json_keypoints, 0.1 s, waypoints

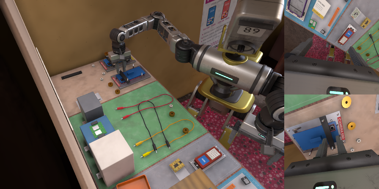R 205 -512 71, 3 4 -100, 91 -41 2, 27. L 380 200 217, 0 0 -100, 0 -100 0, 110. Base. Camera 840 138 794, -55 -43 -71, -62 79 -1
{"right": {"points": [200.8, -516.1, 190.9, 183.7, -502.1, 70.7, 226.2, -521.1, 71.4]}, "left": {"points": [380.4, 199.6, 337.4, 380.4, 134.6, 217.4, 380.4, 264.6, 217.4]}, "base": [0.0, 0.0, 0.000]}

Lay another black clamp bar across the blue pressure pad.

{"right": {"points": [236.7, -586.0, 200.0, 237.5, -571.0, 78.7, 267.4, -606.4, 83.4]}, "left": {"points": [379.9, 198.6, 337.1, 380.0, 133.6, 217.0, 380.0, 263.6, 217.1]}}
